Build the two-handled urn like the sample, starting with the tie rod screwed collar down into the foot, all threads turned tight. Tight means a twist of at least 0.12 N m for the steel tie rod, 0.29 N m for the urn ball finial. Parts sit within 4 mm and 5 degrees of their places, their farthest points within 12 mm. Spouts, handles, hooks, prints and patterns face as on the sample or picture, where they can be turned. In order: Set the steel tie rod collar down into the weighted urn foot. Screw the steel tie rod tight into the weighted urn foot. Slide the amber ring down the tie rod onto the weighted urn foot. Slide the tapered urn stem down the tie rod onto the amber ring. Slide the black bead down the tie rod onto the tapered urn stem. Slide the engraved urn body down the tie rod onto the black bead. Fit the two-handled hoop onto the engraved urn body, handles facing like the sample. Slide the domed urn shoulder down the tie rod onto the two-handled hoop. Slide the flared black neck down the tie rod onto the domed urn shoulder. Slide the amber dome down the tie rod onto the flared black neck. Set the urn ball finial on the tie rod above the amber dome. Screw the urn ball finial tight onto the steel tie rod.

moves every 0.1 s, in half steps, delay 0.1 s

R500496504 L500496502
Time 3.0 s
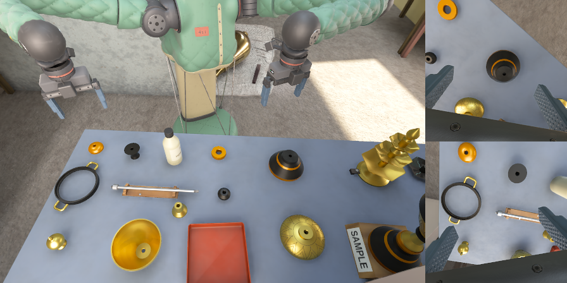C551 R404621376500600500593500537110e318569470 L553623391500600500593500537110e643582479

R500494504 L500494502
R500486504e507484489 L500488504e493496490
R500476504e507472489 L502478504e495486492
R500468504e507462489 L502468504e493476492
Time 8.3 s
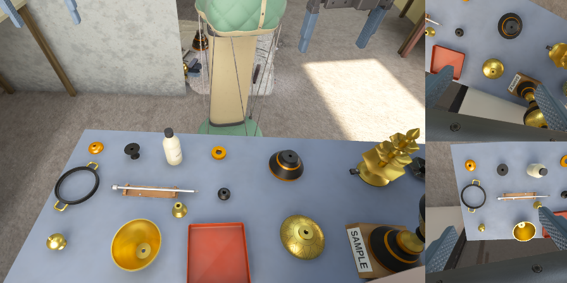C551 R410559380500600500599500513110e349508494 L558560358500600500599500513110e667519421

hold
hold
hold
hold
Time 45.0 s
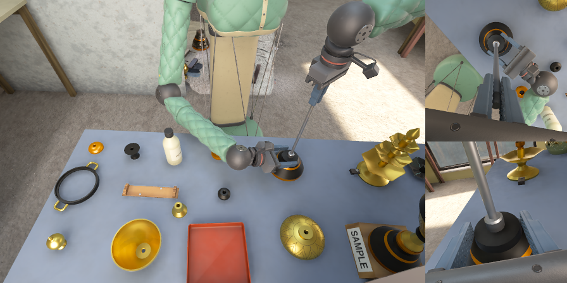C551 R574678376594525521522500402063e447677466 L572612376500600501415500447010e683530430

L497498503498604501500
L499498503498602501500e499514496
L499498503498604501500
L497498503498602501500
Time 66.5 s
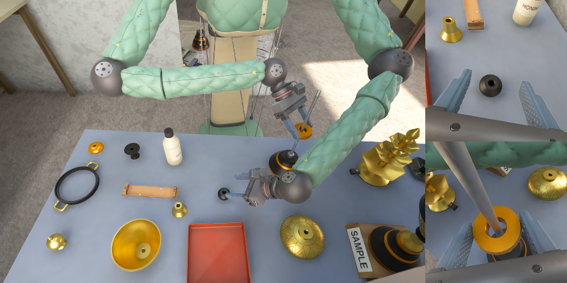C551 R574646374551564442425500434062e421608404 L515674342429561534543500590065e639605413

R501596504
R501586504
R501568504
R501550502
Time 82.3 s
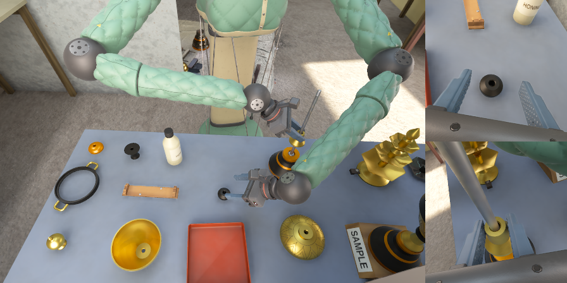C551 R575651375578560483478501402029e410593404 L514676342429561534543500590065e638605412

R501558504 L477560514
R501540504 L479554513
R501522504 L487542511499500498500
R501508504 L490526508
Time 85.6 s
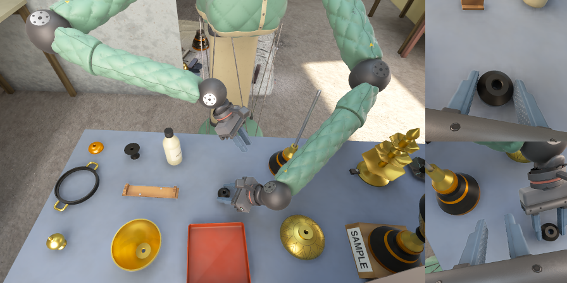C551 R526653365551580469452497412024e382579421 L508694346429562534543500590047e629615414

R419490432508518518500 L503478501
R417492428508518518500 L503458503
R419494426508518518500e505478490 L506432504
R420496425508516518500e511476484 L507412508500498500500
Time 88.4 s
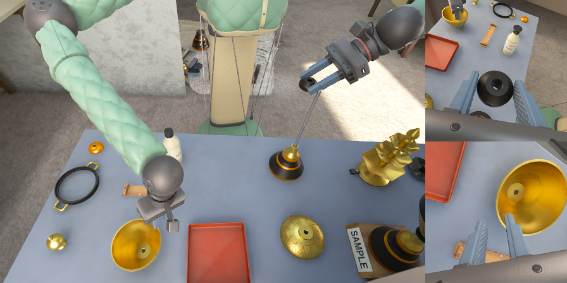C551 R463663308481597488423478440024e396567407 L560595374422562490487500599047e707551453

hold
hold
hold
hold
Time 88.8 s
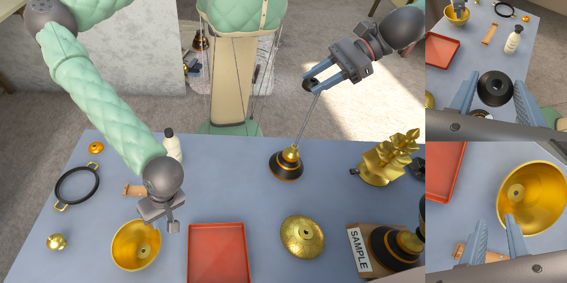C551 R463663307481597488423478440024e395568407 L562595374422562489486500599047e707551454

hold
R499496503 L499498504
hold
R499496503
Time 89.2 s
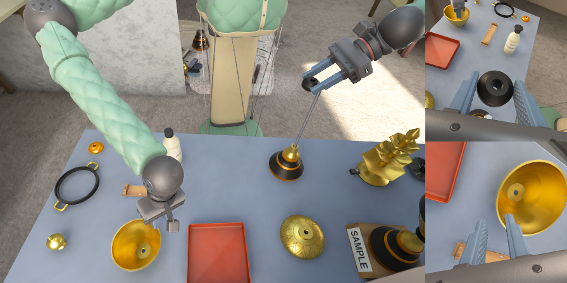C551 R463663307481597488423478440024e395568407 L561595374422562489486500599047e707551454

hold
hold
L519496506
L539496508501500502500
L543498509
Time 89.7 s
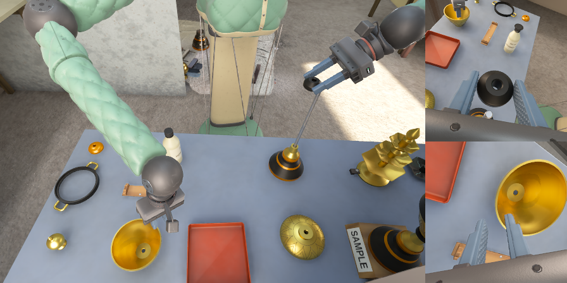C551 R462663307481597488423478440024e395568407 L564595375422562489486500599047e708551455

L535500510
L519506506
L507512502
L500512500
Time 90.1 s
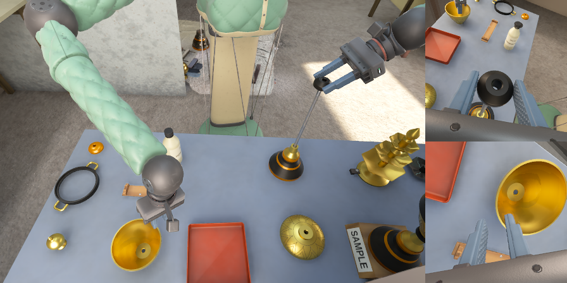C551 R463662308481597488423478440024e395568407 L570597376422561489486500599047e712554461

L499510503
hold
hold
hold
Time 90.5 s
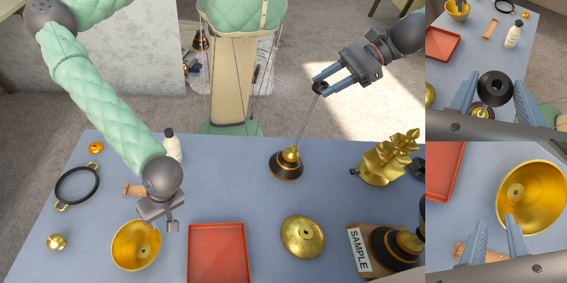C551 R463663307481597488423478440024e395568407 L570599376422562490486499599047e712555461

L501522502e491510486
L501550502
L499574503
L501590502
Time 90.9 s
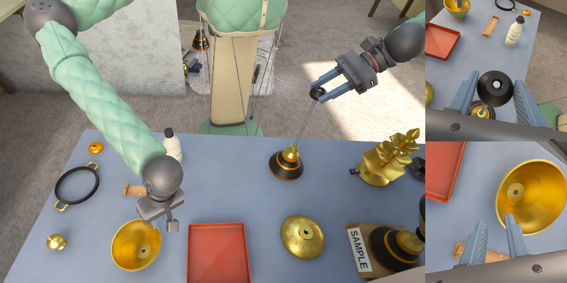C551 R463662307481597488423478440024e395568407 L570606376422561490486500599047e712557460

L501600502
R499500503 L501602502e487550485
R494516502 L501608504e484550484
R490534501497500499500 L501604504
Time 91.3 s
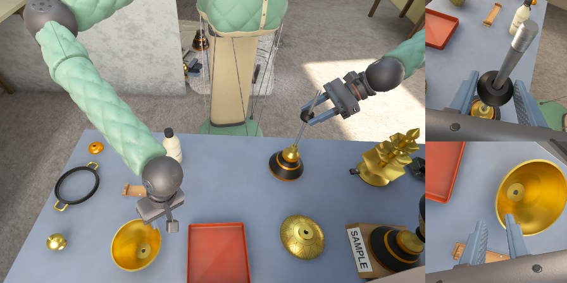C551 R462663307481597488423478440024e395568407 L570629376422561490487499599047e710567459

R488548502 L499600503
R485550501 L499598503
R489542499 L501582502
R492532501 L501562504e483534487
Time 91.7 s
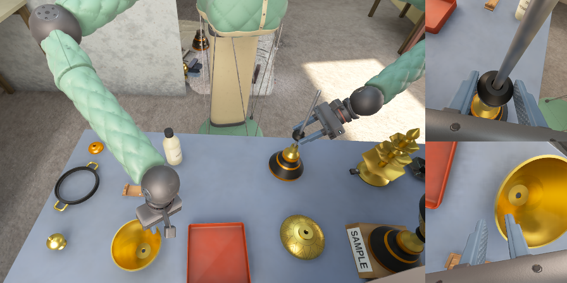C551 R459674307482597487423478441024e396572408 L570652376422561490487499599047e708578458

R494520502 L501538504e485522486
R495512504 L501520502e488520489
R497506503497500499500 L501508502e488516489
Le491512492
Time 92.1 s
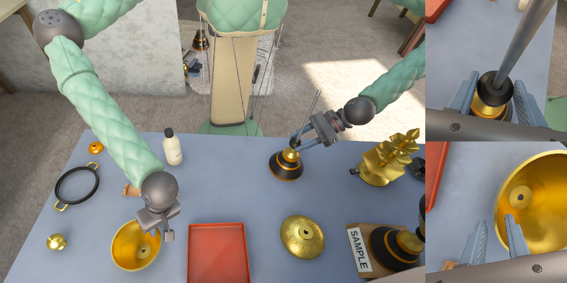C551 R458679307482597487423477441024e396575408 L570660376422561490486499599047e706583457

hold
hold
hold
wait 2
R502496499
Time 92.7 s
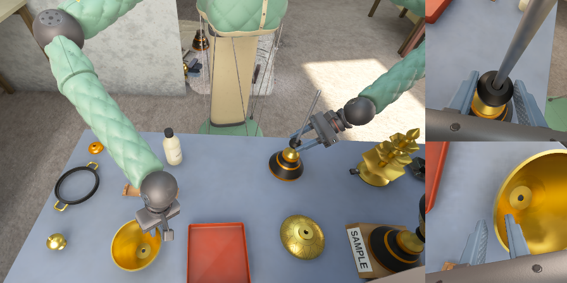C551 R458679307482597486423477441024e396575408 L570660376422561490486499599047e706583457

hold
R501496502
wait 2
R501496502500500500476 L501498502500500500515
L501496502500500500519
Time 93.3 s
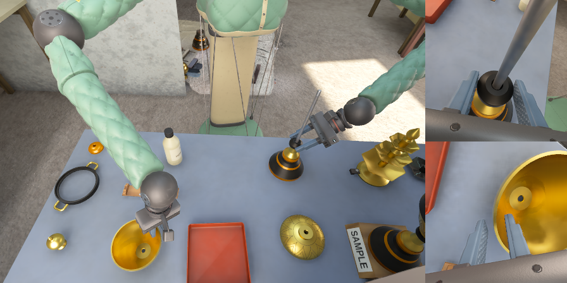C551 R458679307482597486423477441024e396575408 L570660376422561490486499599047e706583457

hold
hold
hold
hold
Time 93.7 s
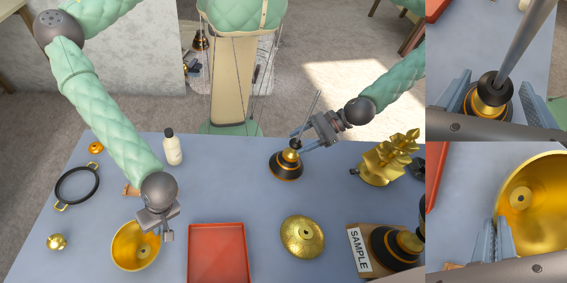C551 R458679307482597486423478441005e396575408 L570660376422561490486499599066e706583457

hold
R506476504 L525486506
R511456509500498500500 L554476510
R527432518499494503500e506474492 L580466513499498498500
R545418529499490503500e507466489 L594460511501494497496
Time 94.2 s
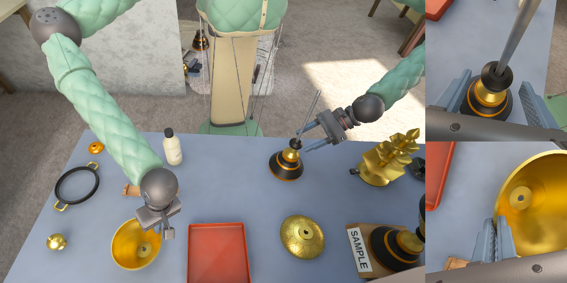C551 R459675307483598486423478440005e395573408 L576657376422562489486499599066e709582461

R558412536498486501500 L599458493503490495500
R564420540501482502500 L593464469502486493500
R568428539501480502500 L570472437501484491500e499476490
R570428538500480500500 L548480410503482491500e481478456
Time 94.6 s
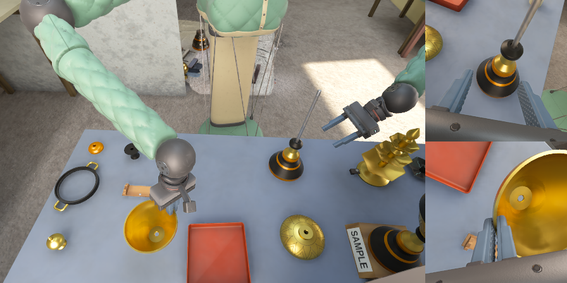C551 R473657315484597484431478431005e393565409 L598649373426565483477499597062e717575474

R568430541498480501500 L515488394504482492500
R571432544498480501500 L493494391504484492500
R570434546500482500500 L474498397501486491500
R573430548500484500500 L462502399499486492500e436498403
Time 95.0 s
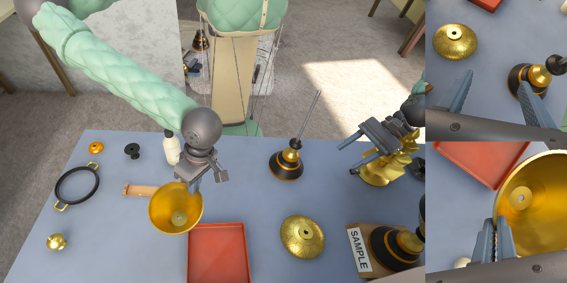C551 R489643324487597482442478422005e395559407 L601647349432570477466498594062e712572463

R573434548498484501500 L452508406500486494500e430500403
R575434547498484501500 L445512409500486494500e421504400
R575436549500484500500 L438520409502486493500
R574436545500484500500e542472474 L436530416502486493500
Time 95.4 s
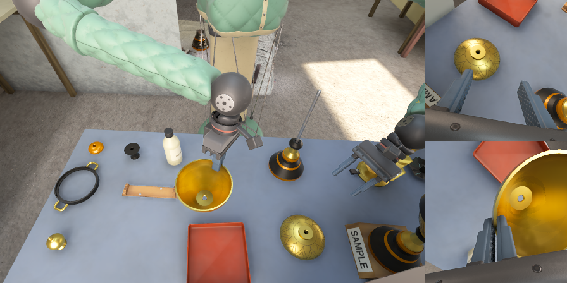C551 R505629334489598481451478415005e399554404 L591650328438573471456498590062e699570444

R574438545498484501500 L436540427500486494500e408516414
R577434548498484501500 L439548438500486494500e410516425
R578432550498484501500 L455544460500488494500
R573440549498484501500 L476544485501492496500
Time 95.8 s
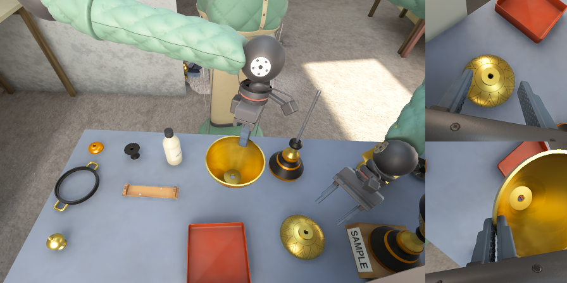C551 R521616344492598480462478410005e407546399 L578660312444576467448499585062e682571427

R578438550498482501500 L487522494499494498500
R578438550498482501500
R578438550498482501500
R575442549500482500500
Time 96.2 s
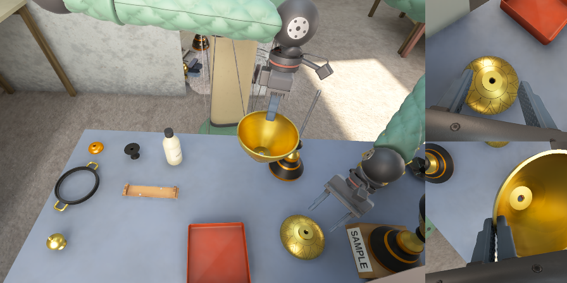C551 R538603355494597478475478406005e417540394 L576664310447577465445500583062e677572423

R575440547500482500500
R573442549498480501500
R574440551497478499500
R572442552497476499500
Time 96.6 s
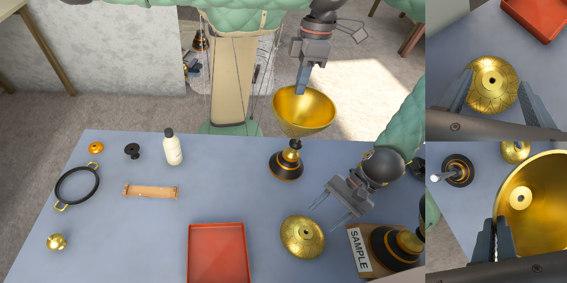C551 R555591365497598478489478403005e429534390 L576665310447577465445500583062e677572423

R565444550498472501500e554476486
R555454545498468501500e549480490
R533470529497474499500e525496494
R511484515499484498500e511506496
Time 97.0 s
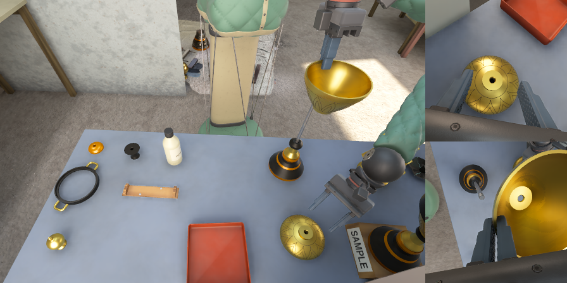C551 R568582374502597478508478403005e441527387 L576664310446577465445500583062e677572423

R500492506500492500500
hold
R499496503497500499500
hold
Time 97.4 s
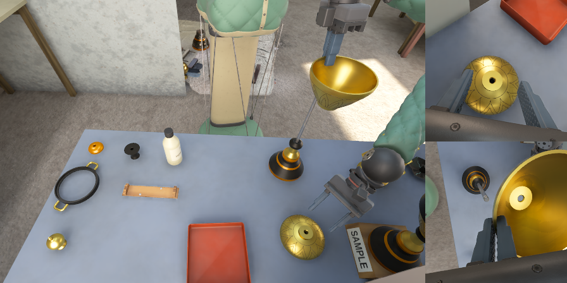C551 R569581376503598478516478404005e442527387 L576665310447577465445500583062e677572423

hold
hold
R494496502
R492496503 L494496502
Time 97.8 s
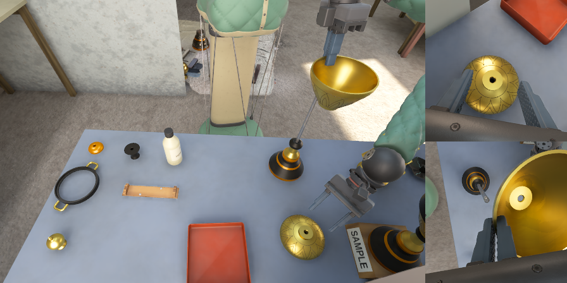C551 R570581376504598478516478404005e442527387 L577664310446577465445500583062e677572423

hold
hold
hold
hold
R499494530496500499500
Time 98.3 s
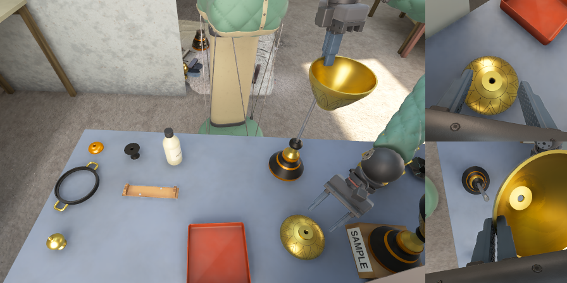C551 R569581376504598478516478404005e441527387 L576664310447577465445500583062e677572423

R500494557
R501494571
R500496570 L499494503
R501504546
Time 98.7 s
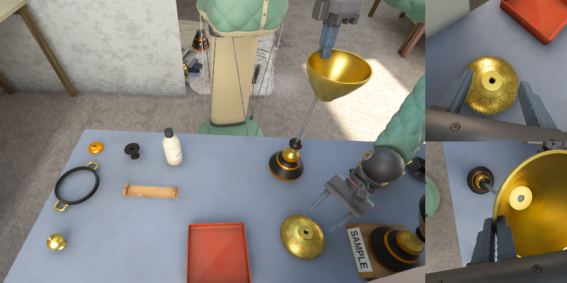C551 R570581384504597477515476404005e442526387 L576665310446577465445500583062e677572423

R499510522
R498512507
R497510503
R497504503
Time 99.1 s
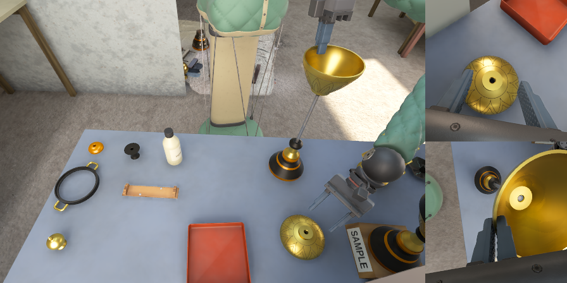C551 R570583392504597477516477404005e444527387 L576664310447577465445500583062e677572423

R497498503
hold
hold
R498516501
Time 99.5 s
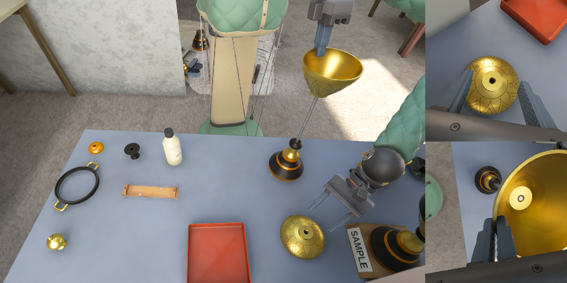C551 R570585392504597477516477404005e444528387 L576664310446577465445500583062e677572423

R498540501e500530494
R496564501e499544492
R497578503e501552491
R497590503e503560491
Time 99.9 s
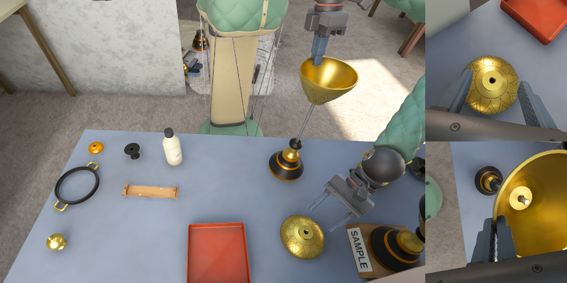C551 R570593392504597477516477404005e444532386 L576664310447577465445500583062e677572423

R499592503e501562491
R497592503e502560493
R497592503e504562494
R497588503e507562496
